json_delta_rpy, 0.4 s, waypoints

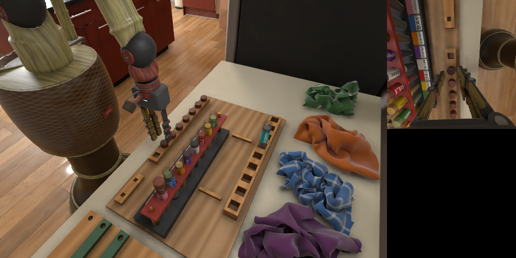R 488 -103 80, 6 -1 -100, -98 21 -6, 35. Camera 759 -543 595, -25 67 -70, 95 31 -4

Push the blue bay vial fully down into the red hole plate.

{"arm": {"position": {"x": 1.6, "y": -1.7, "z": -17.3}, "rotation": {"roll": 0.0, "pitch": -0.2, "yaw": 0.0}}}
